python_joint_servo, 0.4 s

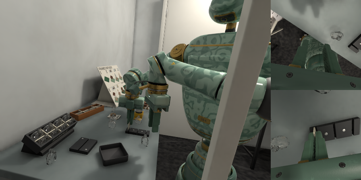R joints 40 40 -43 119 107 -139 -117, 404 -214 46, 0 1 -100, -70 71 0, 2. L joints 79 8 -78 93 115 -125 102, 436 -22 116, 0 0 -100, -39 -92 0, 30. Torso joints 319. Base. Camera 774 332 343, -56 -80 -21, -82 56 8
right.servo_j([0.701, 0.700, -0.753, 2.070, 1.871, -2.430, -2.038])
right.gripper.move(0.002)
left.servo_j([1.379, 0.136, -1.359, 1.624, 2.012, -2.174, 1.787])
left.gripper.move(0.030)
torso.move(0.319)
base.move(0.000, 0.000, 0.000)

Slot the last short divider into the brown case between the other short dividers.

right.servo_j([0.861, 0.831, -0.785, 2.075, 2.050, -2.406, -1.663])
right.gripper.move(0.000)
left.servo_j([1.358, -0.030, -1.409, 1.490, 1.935, -2.114, 1.931])
